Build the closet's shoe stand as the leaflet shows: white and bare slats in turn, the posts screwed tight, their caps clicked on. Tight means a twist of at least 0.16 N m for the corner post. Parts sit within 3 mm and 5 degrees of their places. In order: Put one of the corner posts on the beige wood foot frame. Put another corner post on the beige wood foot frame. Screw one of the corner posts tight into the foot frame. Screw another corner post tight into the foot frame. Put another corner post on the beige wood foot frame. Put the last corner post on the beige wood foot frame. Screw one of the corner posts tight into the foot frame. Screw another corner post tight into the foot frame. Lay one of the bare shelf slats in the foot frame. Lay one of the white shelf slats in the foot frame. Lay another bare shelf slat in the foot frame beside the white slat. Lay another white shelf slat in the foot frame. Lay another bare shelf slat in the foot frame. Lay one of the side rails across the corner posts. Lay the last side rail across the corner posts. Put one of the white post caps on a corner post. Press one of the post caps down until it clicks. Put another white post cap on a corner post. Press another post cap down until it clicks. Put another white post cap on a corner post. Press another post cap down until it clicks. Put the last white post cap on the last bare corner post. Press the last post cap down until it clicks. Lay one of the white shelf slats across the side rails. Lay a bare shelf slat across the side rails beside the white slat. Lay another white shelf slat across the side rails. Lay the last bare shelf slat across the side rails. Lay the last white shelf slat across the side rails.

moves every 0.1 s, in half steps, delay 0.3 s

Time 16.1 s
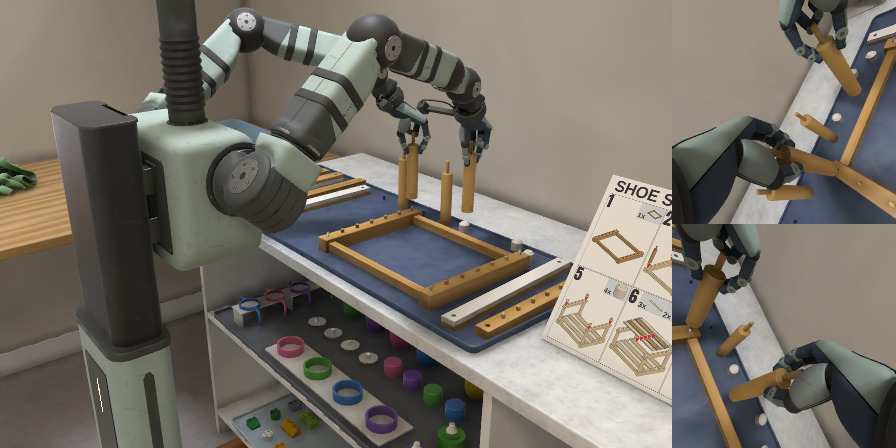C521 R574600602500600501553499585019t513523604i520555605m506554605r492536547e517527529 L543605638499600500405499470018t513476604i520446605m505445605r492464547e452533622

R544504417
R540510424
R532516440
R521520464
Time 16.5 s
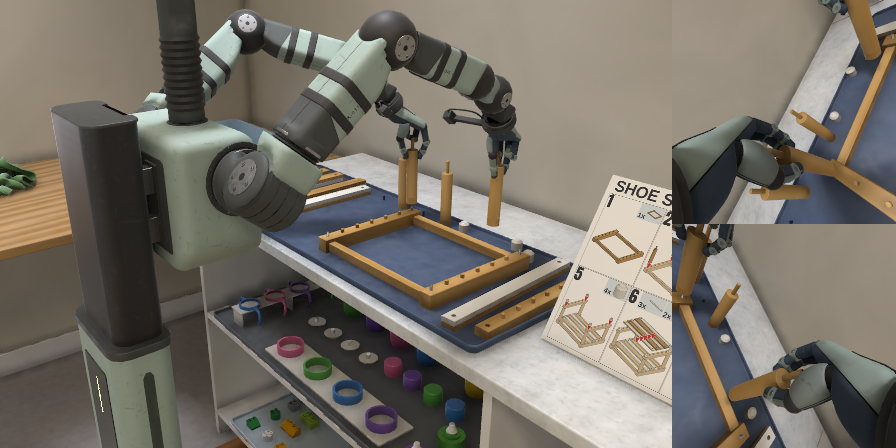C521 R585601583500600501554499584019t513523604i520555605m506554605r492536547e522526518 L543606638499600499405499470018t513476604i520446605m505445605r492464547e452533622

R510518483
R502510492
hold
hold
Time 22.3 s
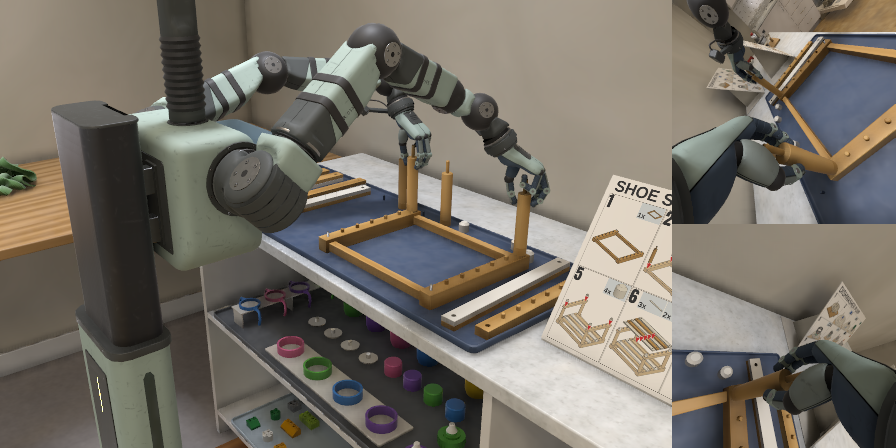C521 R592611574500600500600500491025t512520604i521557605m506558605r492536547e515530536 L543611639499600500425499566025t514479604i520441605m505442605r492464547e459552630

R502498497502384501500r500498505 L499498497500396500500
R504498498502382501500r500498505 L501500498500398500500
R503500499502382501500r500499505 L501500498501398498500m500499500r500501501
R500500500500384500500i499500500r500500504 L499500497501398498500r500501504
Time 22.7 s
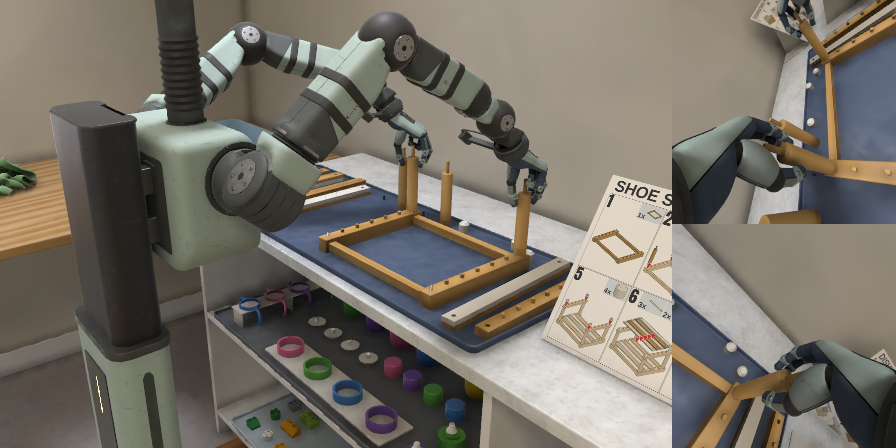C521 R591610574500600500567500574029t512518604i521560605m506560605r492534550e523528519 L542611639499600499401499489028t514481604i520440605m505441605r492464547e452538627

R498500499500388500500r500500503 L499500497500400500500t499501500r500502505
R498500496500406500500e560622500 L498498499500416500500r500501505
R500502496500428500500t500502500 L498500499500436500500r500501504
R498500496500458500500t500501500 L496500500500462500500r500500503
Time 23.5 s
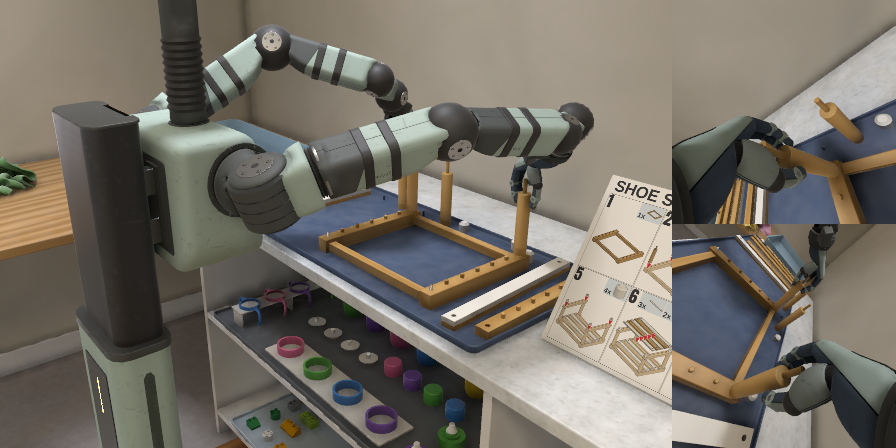C521 R593611574500600500463500593029t513518604i520560605m506560605r492534555e543560514 L543611639500600500454500411029t513482604i520440605m505440605r492466555e467539606

R495498497t500505500i500496500m500496500 L498498496t500497500i500505500m500505500
R491496495500502500500m500495500 L496498495500502500500t500496500
R489494496500504500500t500505500i500496500m500495500 L495498497500504500500i500505500m500505500
R490496497500508500500t500502500i500501500m500498500 L494498499500508500500t500497501i500501500m500500499
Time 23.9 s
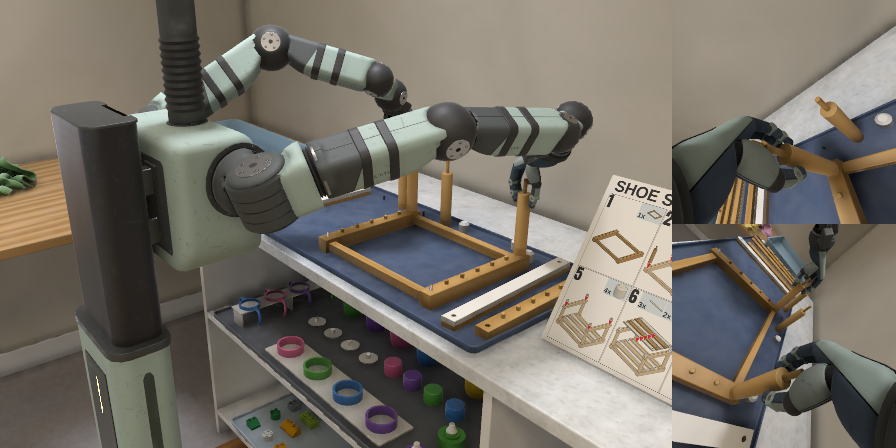C521 R592610574500600500464500593025t513521605i520558605m506558605r492534555e543560513 L543611638500600500454500411026t513480604i520442605m505443605r492466555e467539606

R493498500500524500500t501504499i500499500m500498499 L496498500500524500500t499497501
R495498501498546499500t501509497i500496499m500496498r500500498 L497498498500542500500t499500500i500502500m500502500
R494498503498574499500t502513497i499494499m499495498 L495498501500566500500t500496498i499505499m500505499
R496498502500598500500t502512497r500500497 L495500504498588499500t501491497i499507498m500507498r500500498
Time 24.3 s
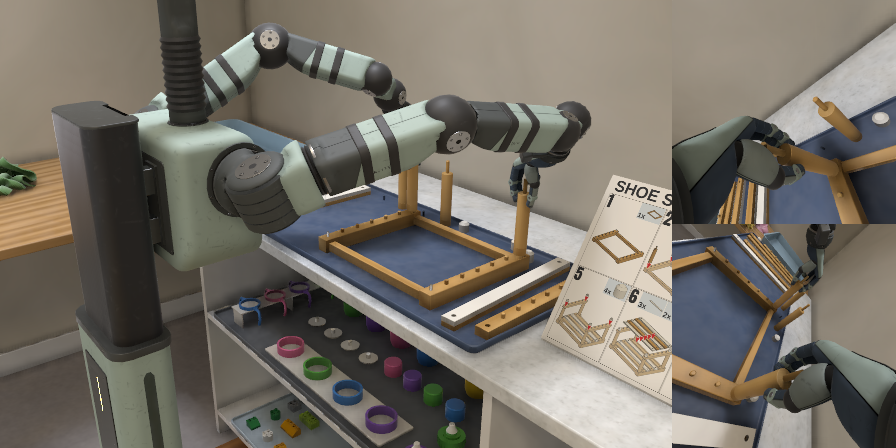C521 R592610573500600501472499596022t512522605i520558605m506556605r492534555e541554512 L543611638500600500446500416023t513478605i520443606m505443605r492466555e464537608

R499498502501610498500t503513497m500494498e442416517 L496500502498598499500t501488497i499508498m500508498
R499500502499616497500i500495499r500500498 L498500503500602500500m500507498r500500498
R497500501498616499500r500500498 L499500502500604500500m500506498r500500498
R497500501498618499500r500500498 L499500502500606500500t500489497r500500498
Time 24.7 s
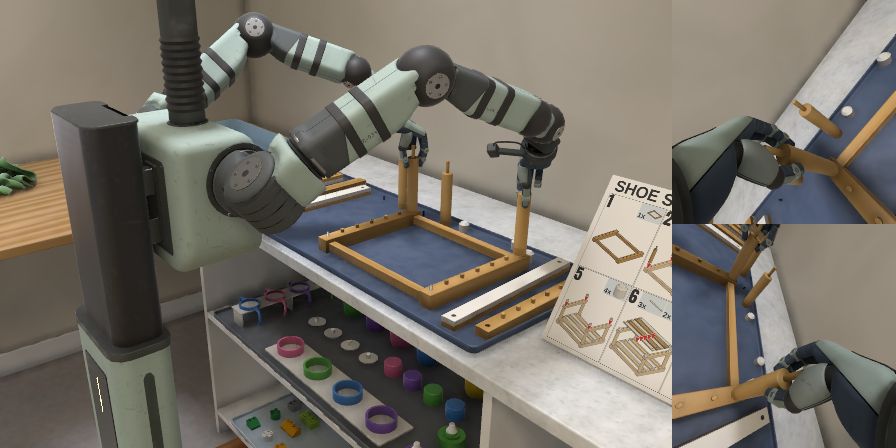C521 R592610574499600500549500587020t512523604i520556605m505556605r492534552e530533513 L542611638500600500404500470020t513476604i520444606m505445605r492466553e454534621

R499500502499618497500 L497500501500606500500r500500498
R498500503499616497500r500501498 L497500501500604500500r500500498
R496500502501600498500 L497500501500590500500
R496500502501578498500t502511497m499496499 L497500501500568500500t499490497i499506498m500505498r500500498
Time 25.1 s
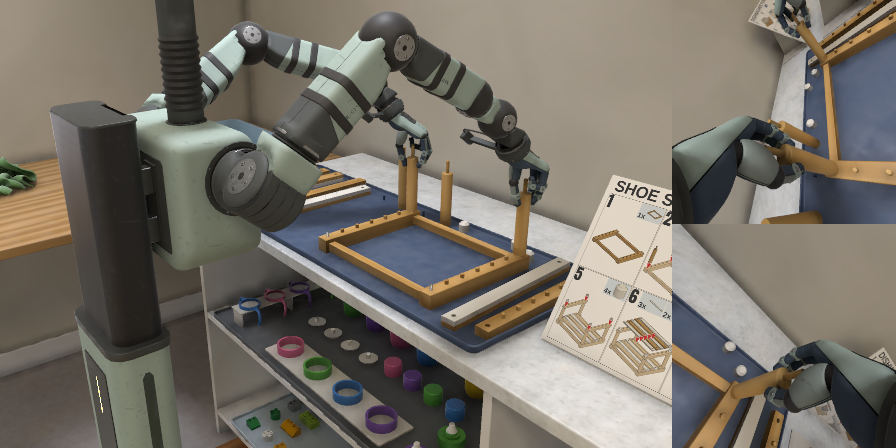C521 R592611573500600500596500529019t513523604i520556605m506555605r492534550e518527527 L543611639500600500408500539020t513477604i520444606m505445605r492466551e454543630

R496500502500546500500t501505499i499498500m500498500 L496500500500538500500t499496499i499503499m500502499r500500499
Rt500499500i500501500m501500500r500499501 Lt500501500i500501500m499500500r500500501
R497500501500500500500m501501500 L497500498499498502500i500501500m499500500
R497500501500494500500i500501500 L497500498499492502500t500501500i500500499m500499500
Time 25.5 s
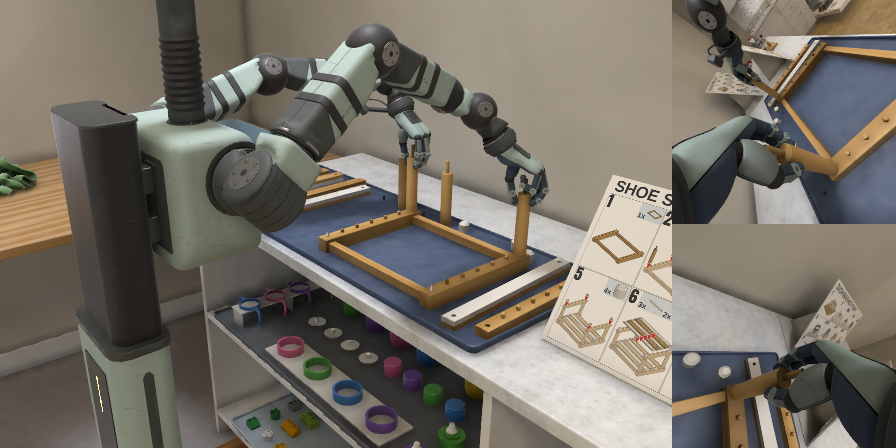C521 R592611574500600500596500472020t512523604i520556605m505555605r492535548e515534540 L543611639501600500440500580020t514476604i521443606m505444605r492466549e463559629

R497500501500476500500t501500500i500501500m500501500 L497500498500478500500t500501500i499500500
R497500501499454502500t501498500i500502500m500502500 L497498498500458500500t500502500i500498500m501498500
R498498496501426503500t500496500i500503500m499504500 L497496498500434500500t500504500i500497500m500497500
R499498495502400501500t500497500m499503499 L498498496500410500500t500503500i500497500e457430498
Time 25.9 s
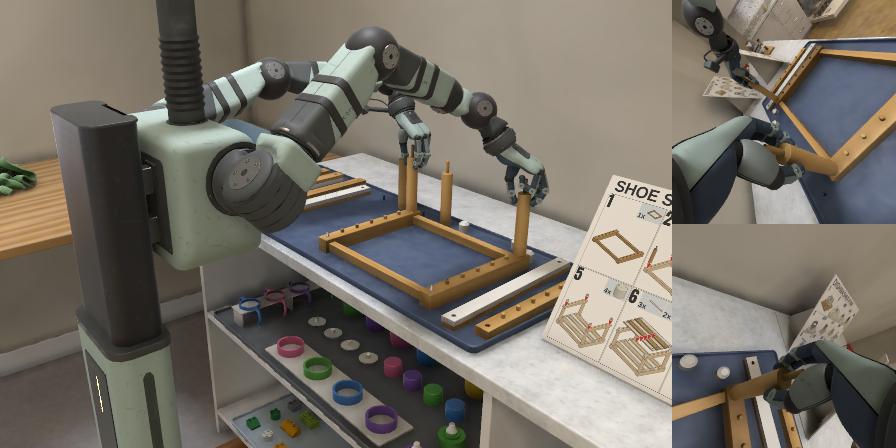C521 R592611574501600500598499479023t512521605i520557606m506557605r492534549e515533539 L543611639500600500434500575023t514478604i521442605m505443606r492466551e461556630

R500498496502388501500r500500501 L497498494500398500500i500498500
R501500498502384501500r500500504 L498498496500396500500m500499500r500500502
R501498498502382501500m500500501r500500504 L501498498503396499500t499501501i500501500r500500503
R499498497502380501500r500500504 L501498498503396499500r500500503
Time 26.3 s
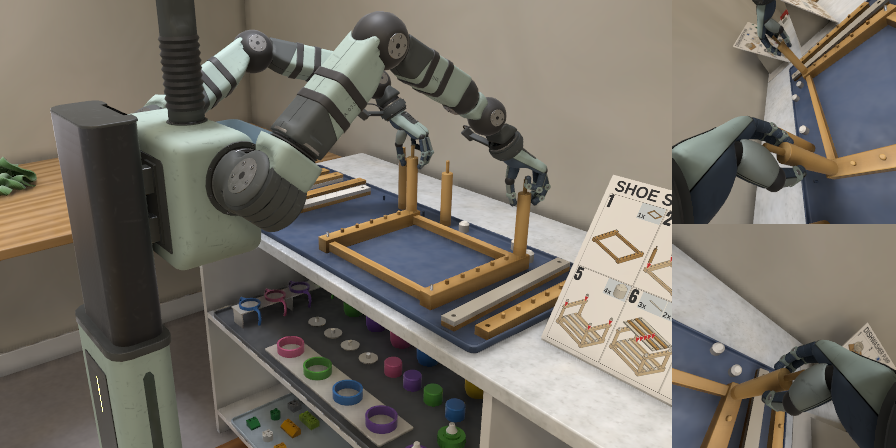C521 R591611574500600499589501545029t513518605i520560606m505560604r492534549e520527523 L542611639500600499403500522029t514481604i521439606m505440606r492466551e452541629

R498498499502382501500 L499498497500396500500t499500500i499501500r500500503
R494498499500382500500r500500502 L498498496500396500500
R496498495498398499500e563616495 L499498495501412498500
R497498494500424500500t500501500i500498500m500499500 L498498496500432500500t500499500i500502500m500501500
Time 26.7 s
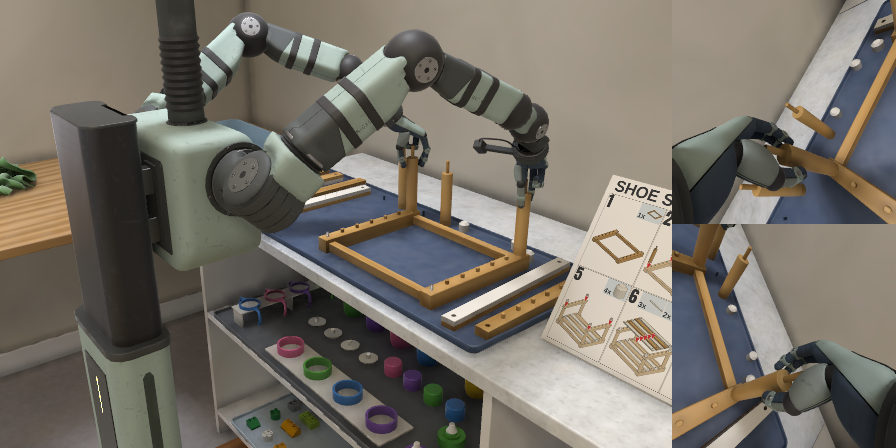C521 R592610574500600500522500598030t513518605i520560606m505560605r492534554e533537512 L542611639500600500416499446030t513482605i520439606m505440606r492466554e456534618

R494496494502458501500t500505500i500495500m500495500 L495498497500460500500t500496500i500506500m500505500
R493498496500486500500t500506500i500494500m500495500 Lt500495500i500506500m500506500
R491498499498500499500t500505500i499494500m500494500 L494500499500502500500t500495500i500506500m500506500
R494498499498506499500t500501499i499498499m500498499 L496500500500508500500t500496500i500501499m500500499
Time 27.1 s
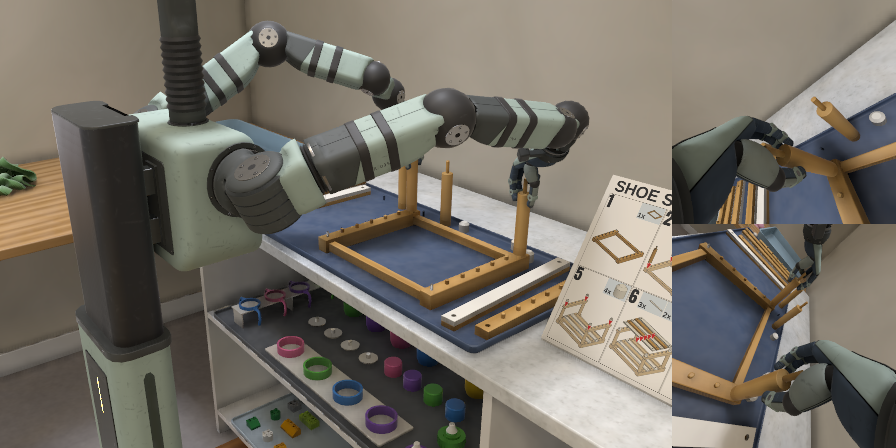C521 R592610573500600501465499594026t513519605i520558606m505559606r492534555e542556512 L543610638500600500453500412026t513480605i520442606m505441606r492466555e466538606

R496500500500524500500t501505499i499497499m500497499r500500499 L497500498500522500500t500497499i499505498m500503498
R496500500500546500500t501511497i499495498m500495497r500500497 L497500498500540500500t500492498i499507498m500505498r500500498
R496498500500572500500t501513496i499494498m500494497 L497500501500564500500t501488496i499509498m500507498
R497500501500596500500t501512497 L496500502499586502500r500500498e452494571
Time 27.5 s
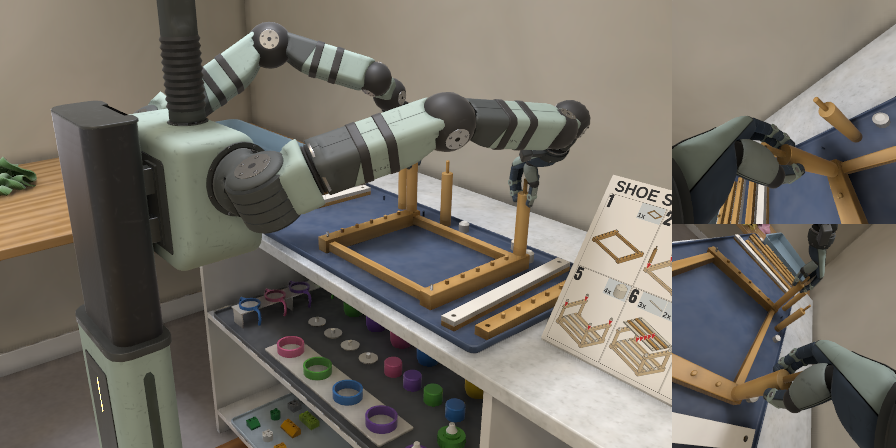C521 R592610574500600500471500596021t512522604i520556605m505557606r492534555e541553512 L543610638500600500447500415021t513477605i520444606m505443605r492466555e465537608

R500500500501608498500t502512497i499493499m500493498r500500498 L496500502500598500500i499507498r500500498
R500500500499616497500r500500498 L498500503498604499500t500489497r500500498
R500500500498618499500r500500498e440454560 L498500503498604499500r500500498
R499502497498616499500 L498500503500604500500r500500498
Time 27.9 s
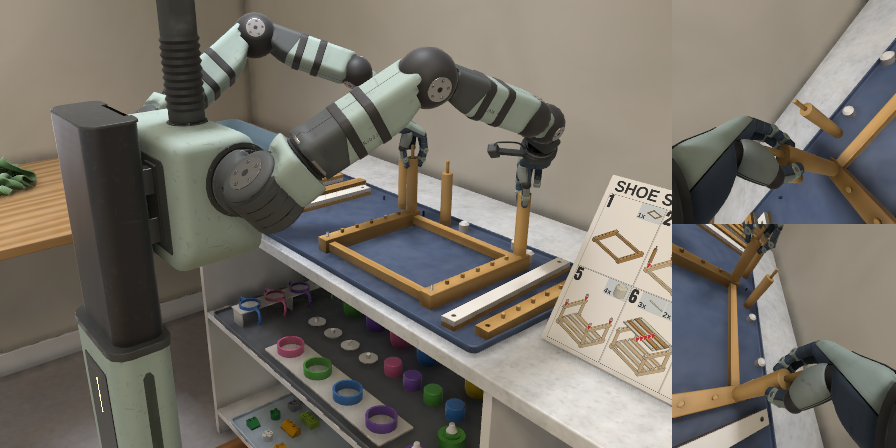C521 R592610574499600500537500593020t512524604i520555605m505556605r492534552e531534512 L543611638500600501408500460020t513477604i520445606m505444605r492466553e454535621

R499502497498616499500r500500498 L499500502500606500500
R499502497501618498500 L499500502500606500500r500500498
R497500498501604498500 L499500502500592500500
R497500498500580500500i499494498m499494498r500501499 L497500501502570501500m500505498r500499498
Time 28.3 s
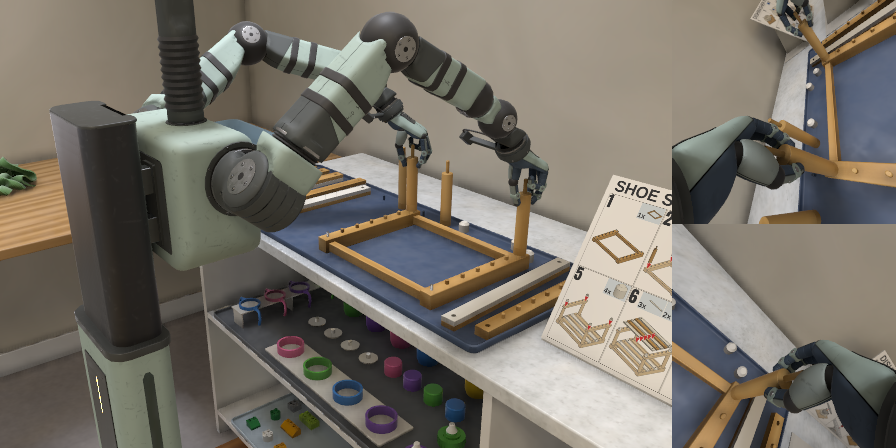C521 R592611574499600500595501531019t513524604i520555606m506556605r492534550e519527526 L543611638500600500407500537020t514477604i520445605m505445605r492466550e453543630

R497500498500548500500t500506499i500497499m500497499 L496500500502542501500t499495499i499504499m500502499r500500499
R497500498t501500500i500501500m501500500r500500501 Lt499500500i500501500m500499500r500500501
R497500498498500499500t500499500m500501500r500499501 L496500500500500500500t499501500i499500500
R497500498500492500500t500499500 L496500500500494500500i500500499m500499500
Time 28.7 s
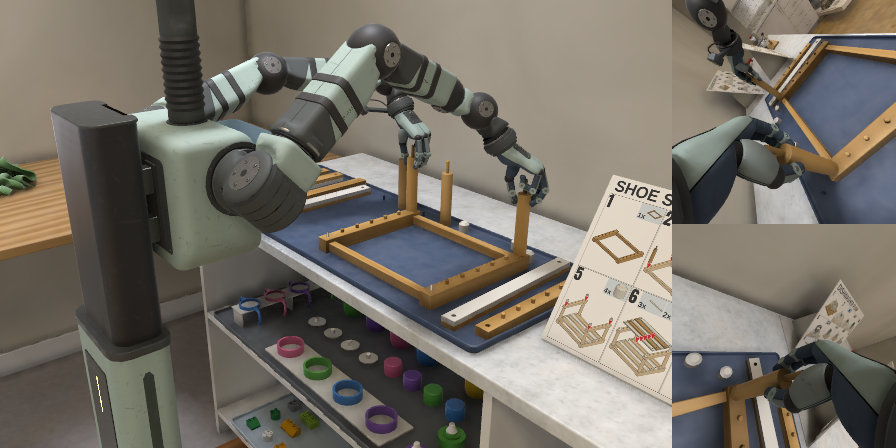C521 R592611574500600501596500470020t513523604i521555606m505556605r492535548e515534540 L543611639500600500440500580020t514477604i520444606m505444605r492466548e463558629

R498500499500478500500t500499500i500501500m500501500 L496500500500480500500t500501500i500499500
R499500497500458500500t500498500i500501500m500502500 L497500498500460500500t500502500i500499500m500499500
R499498497500430500500t500496500i500504500m500504500 L497496498500436500500t500504500i500498500m500497500
R499496497499402502500t500497500i500503500m500502500 L498496496500412500500t500503500i500498500e457434503
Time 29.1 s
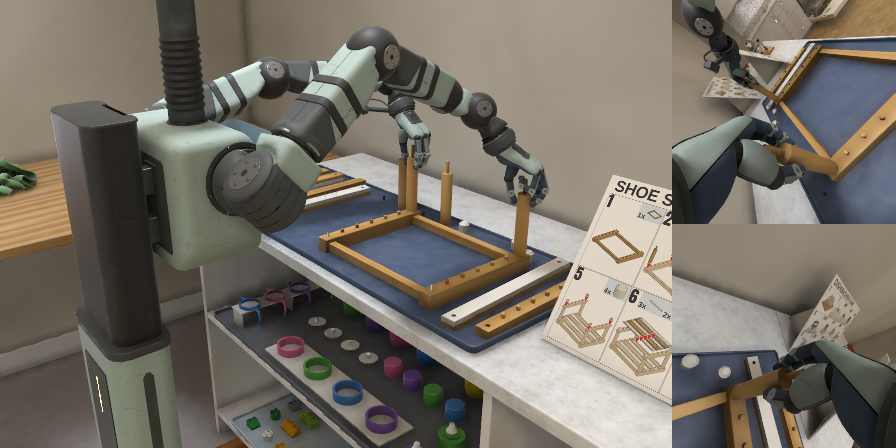C521 R592611574500600500598500478023t513522604i520557606m505558605r492534549e515533539 L543611639500600500435500576023t514478604i520442605m505443605r492466550e461556630

R499496495501386503500i500503500r500500502 L497496494500400500500
R500498496502384501500r500500504 L498498496500396500500r500500502
R501500498503384499500i499500500r500500504 L501498498500396500500t499500500r500501504
R500498500502382501500r500500504 L501500498500396500500r500501504
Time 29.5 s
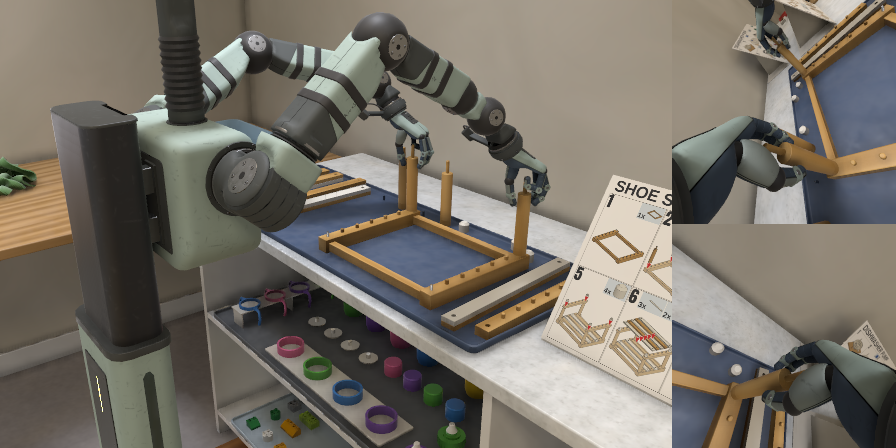C521 R591611574499600499590501544029t513518604i520561606m506561605r492534550e520527524 L542611639500600500403500524029t514481604i520440606m505440605r492466550e452542630

R498496499502380501500 L500498496501396498500t499500500r500500503
R497496498500382500500 L498498496503396499500r500500502
R496498495500398500500 L496496495500410500500
R496498495500422500500e546610508 L498498496500430500500r500500501
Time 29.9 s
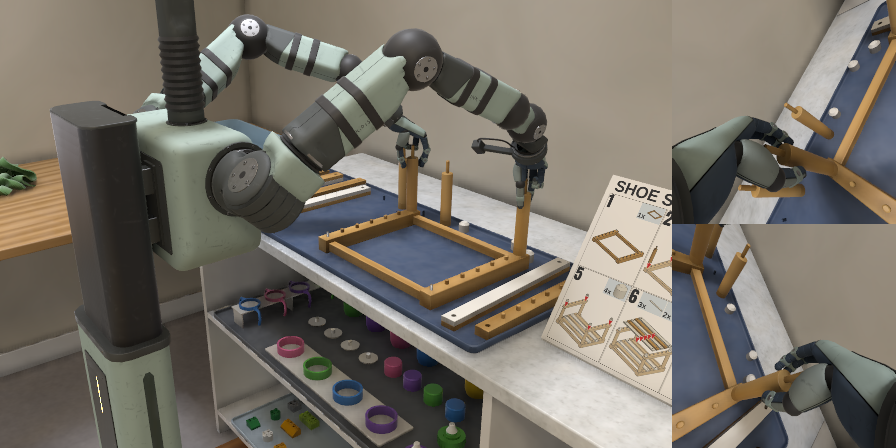C521 R591610574500600500513500599030t513518604i520561606m506561605r492533555e532536512 L542611638500600500420500440029t513481604i520439606m505440605r492466554e456535620

R496498495500452500500 L497498498500456500500
R493496496500480500500 L495500497
hold
L496498500500500500500
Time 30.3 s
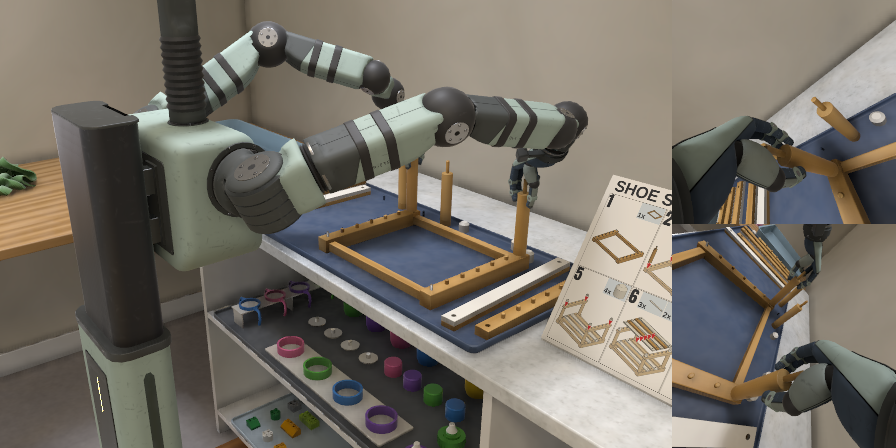C521 R592610574500600500465500594030t513518604i520561606m506560605r492533555e542556513 L543610638500600500453500412029t513481604i520439606m505440605r492466555e466539607

hold
hold
R497500501
Rt500502500i500496500m500497500 L496500500t500498500i499504500m500502500
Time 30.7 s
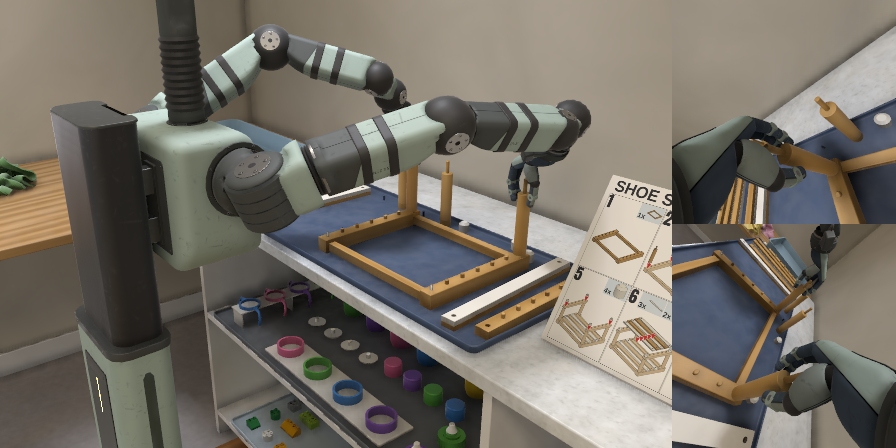C521 R591610573500600500463500593030t513518604i520561606m506560605r492533555e542557513 L542610638500600500454500411029t513481604i520439606m505440605r492466555e467539607

R496500502500502500500t500505500i500493500m500494500 L495500501500502500500t500495500i499507500m500505500
R498502503500504500500i500493500 L496502502m500505500
R499502502500506500500t500504500i500498499m500499499 L497502501500504500500t500496500i500501499m500505500
R497500501500512500500t500501500i500496499m500498499 L498500499500512500500t500499500i500503499m500501500
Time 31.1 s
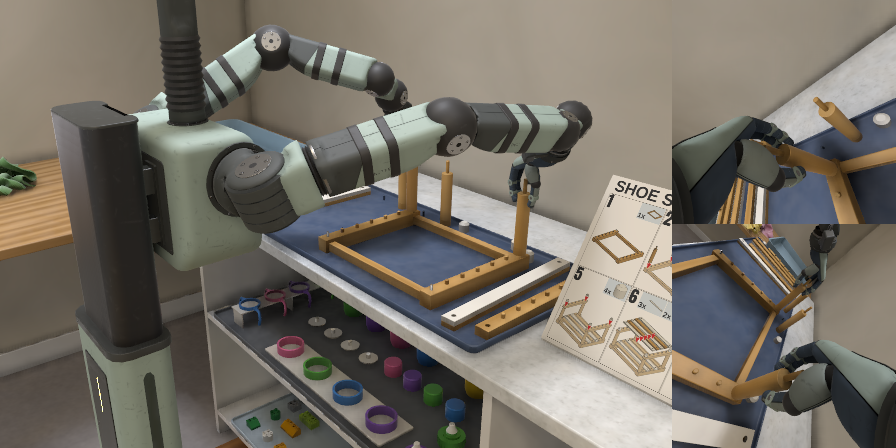C521 R592610574500600500463500593025t513520604i520557606m506558606r492533555e543558513 L543610638500600500454500411025t513479604i520442606m505442605r492466555e467539607

R496500500500530500500t500506499i500494499m500497499r500500499 L498500499500528500500t500495499i500506499m500502499r500500499
R495498501500552500500t501511497i499491498m499494498r500500498 L497500501500548500500t501491498i499507499m500504498r500500497
R495498501500578500500t501513496m499494498r500500497 L495498501500572500500
R496498500498600499500t502514496i498491497m500494498 L494498503498588499500t500491497m500505498
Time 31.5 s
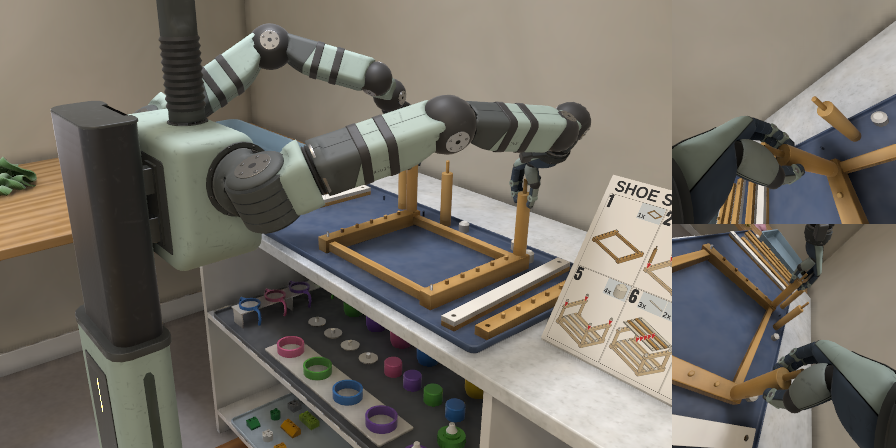C521 R592611574500600500475500597021t512522605i520555606m506555605r492533555e541553512 L543611638499600500444500417021t513478605i520444606m505444606r492466555e464538609

R496498500499610497500t503514496m500495499r500500498 L495498504498596499500t500490497i499507498m500506498r500500498
R496498500499614497500r500500498 L495498504500602500500t499489497r500500498
R497498498498616499500i499492498r500500498 L495498504500604500500t499487497i499508498m500506498r500500498
R496498500498618499500 L497498505498606499500r500500498
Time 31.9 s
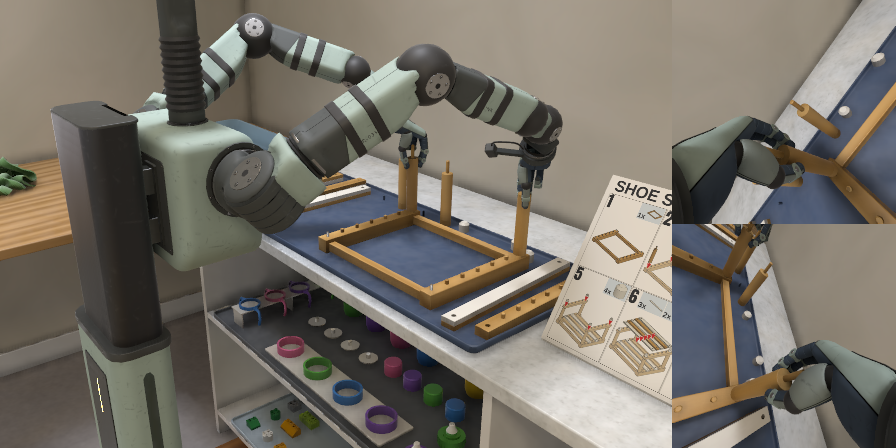C521 R592611574499600500543500590019t511522604i520554606m505554605r492534552e530533513 L543611638499600500406499465020t514477604i520445606m505444605r492466552e454535622

R496498502499618497500t503513497r500500498 L497498505498606499500r500500498
R496498502499614497500 L498498503501602498500
R496498502500594500500 L497498501501586498500
R496498502500570500500t502511497i498493498m500496498r500501499 L497498501500564500500t499490497i499507498m500505498r500499499
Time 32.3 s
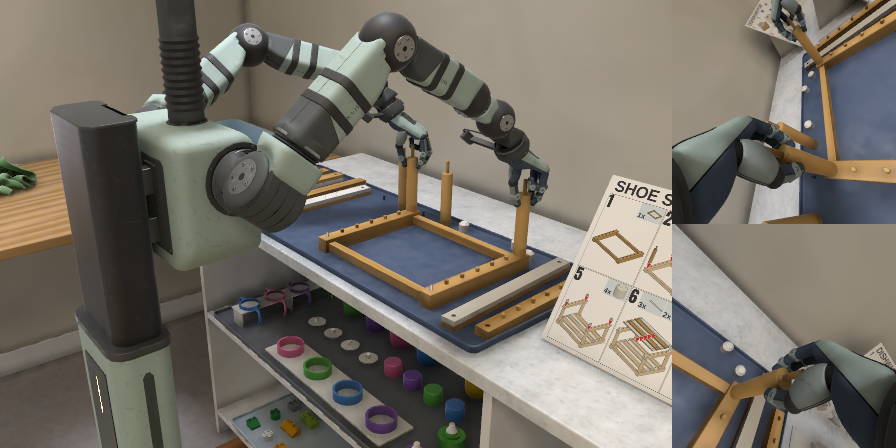C521 R592611574500600500599500514019t512522604i521554606m505554605r492534549e518527528 L542611639500600500414500551019t514476604i520445606m505444605r492466549e454544630

R495498501500538500500t501504499i499497499m500498499 L496498500502534501500t499496499i500503499m500502499
Rt500499500i500501500m500501500r500500501 L495498497500508500500t500501500i500499500m500499500r500500501
R496498500500498500500r500499501 L493498496500496500500r500501501
R496498500500490500500i500501500m500501500 L495498497500490500500t500501500i500499500m500499500
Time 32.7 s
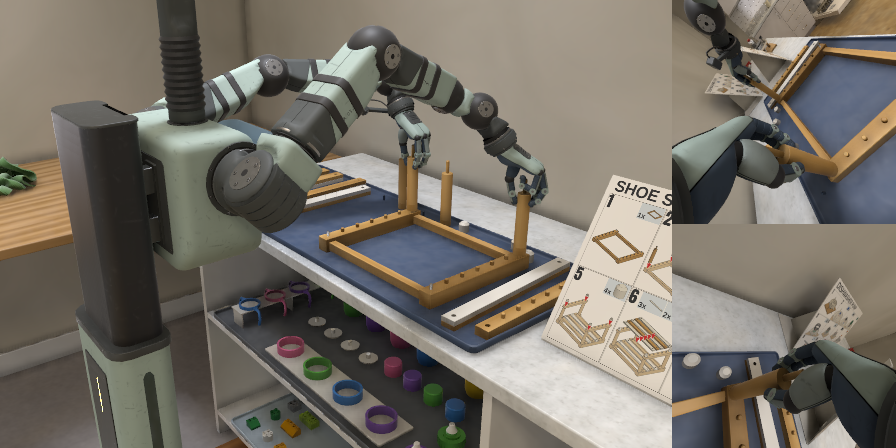C521 R592611574500600500596500471020t512522604i520555606m505554605r492534548e515534540 L543611639500600500440500580020t514477604i521445606m505444605r492465548e463559629

R497498498500472500500t500499500 L497500498500476500500i500499500m500499500
R499498497500450500500t500497500i500502500m500502500 L497498498499456502500t500503500i500497500m500498500
R499500497500420500500t500495500i500505499m500505500r500500502 L498496496500428500500t500504500i499496500m500496500
R498500496502396501500t501497500i499505499r500500504 L498496496500406500500t500503500e457432498
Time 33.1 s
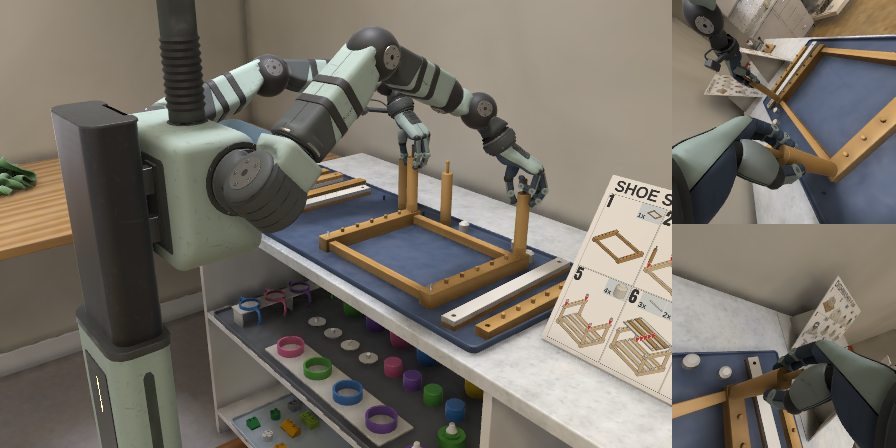C521 R592611574500600499599500486023t512521604i521557606m505556605r492533549e515532538 L543611639500600500429500571024t514478605i521443606m505442606r492466549e460555630

R499498495502386501500t501499500i499502500r500500504 L496498495500398500500i500497500m500499500r500500502
R502498497502384501500r500500504 L498498496500396500500t499500500i500499500r500500504
R503498499502382501500t500501500i500499500 L501500498503396499500t499500500r500500504
R501500498502382501500m500499500 L503500499503398499500r500500503
